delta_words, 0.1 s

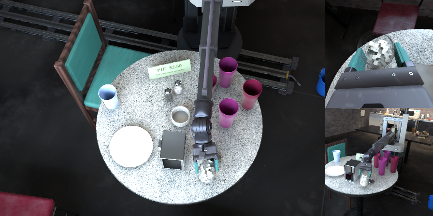R 75 1597 453, 9 60 -80, -99 0 -11, 71. Base. Camera 1708, -6 91 42, 100 7 0

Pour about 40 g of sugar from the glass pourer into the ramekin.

R left 1 up 31 tipnear 1 close 11 B500500500
